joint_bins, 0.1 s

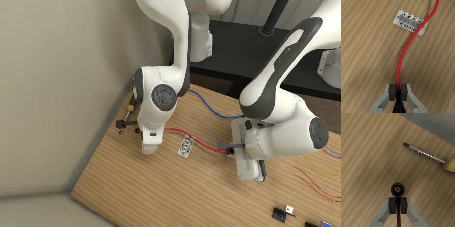R joints -10 12 4 131 -45 32 -81, 609 -442 60, 16 -38 -91, -92 -38 -1, 8. L joints 80 44 -48 101 77 43 97, 601 -109 61, 14 -48 -87, -96 -29 0, 8. Camera 736 -229 711, -31 -19 -93, -28 95 -10

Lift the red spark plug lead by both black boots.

129 127 127 129 131 135 139 0 126 131 127 123 129 137 118 0
